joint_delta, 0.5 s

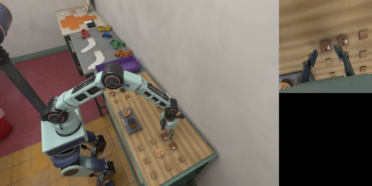R joints 18 54 -8 80 8 47 -29, 565 -231 72, -1 0 -100, 0 -100 0, 69. Torso joints 387. Base. Camera 216 -612 995, 28 62 -73, 90 -44 -3

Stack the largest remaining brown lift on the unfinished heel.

R500508501502501484500500
